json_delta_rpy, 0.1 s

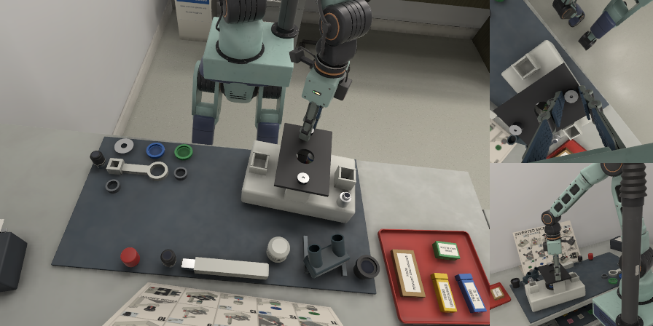R 338 202 180, 0 0 -100, -91 41 0, 34. Base. Camera 862 56 767, -56 -1 -83, -9 99 5

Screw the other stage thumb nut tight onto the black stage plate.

{"arm": {"rotation": {"roll": 0.0, "pitch": 0.0, "yaw": 1.0}, "grip": 0.29}}
